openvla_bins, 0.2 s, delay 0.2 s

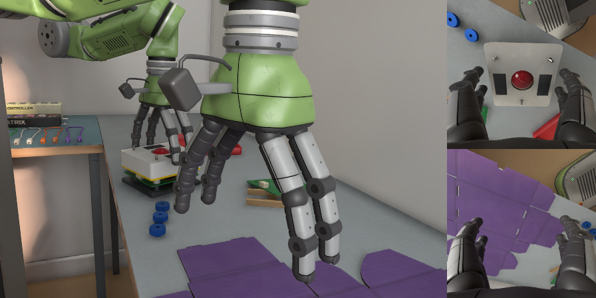R 22 66 319, -5 96 26, -70 -22 68, 126, tips 19 -73 147, 18 73 147, -18 73 147, -18 -73 147. L -127 0 721, -5 97 26, -70 -22 68, 126, tips 18 72 147, 18 -72 147, -18 -72 147, -18 72 147. Base. Camera 270, 4 -96 -26

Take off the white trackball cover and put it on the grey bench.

128 128 128 128 128 128 255 128 128 128 128 128 128 128 128 128 128 128 128 128 129 128 128 128 128 228 128 127 128 128 131 128 128 131 128 128 125 128 128 128 128
